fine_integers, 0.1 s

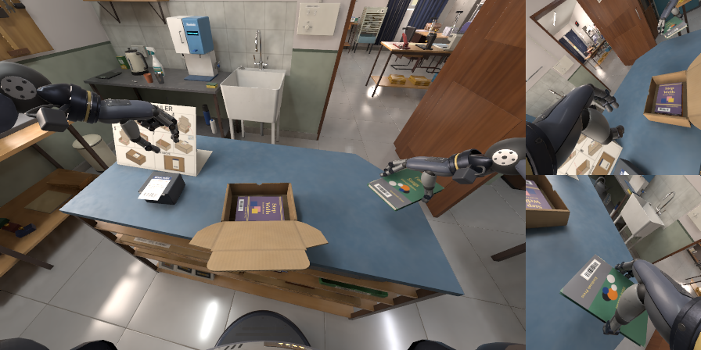R 481 -434 172, 0 0 -100, 89 45 0, 96, tips 1 -13 119, 22 112 121, 3 108 123, -13 105 120, -31 110 98. L 503 250 326, 16 -20 -97, -62 74 -26, 36, tips 15 -21 124, 24 -72 126, 6 -72 125, -10 -40 66, -21 -39 60. Base. Head 0 46. Camera 130 -1 589, 70 0 -72, 0 -100 0
48110,-43386,17211,-16464,-26722,26,9600,118,-1306,11943,2170,11247,12135,338,10776,12272,-1328,10512,11990,-3070,11026,9834,50289,25012,32551,-10293,28520,-3820,3618,1491,-2094,12399,2394,-7201,12560,635,-7222,12511,-1027,-4039,6633,-2111,-3903,5955,0,0,0,-8,8001

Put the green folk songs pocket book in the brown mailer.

49028,-37091,16697,-17157,-26280,25,9344,-66,203,12140,2176,11101,12172,362,9871,12361,-1216,9036,12240,-3068,11051,9858,50344,25098,32500,-10297,28525,-3830,3637,1448,-2006,12443,2398,-7204,12558,661,-7137,12538,-1039,-4015,6663,-2140,-3945,5891,-4,0,4,-16,7999
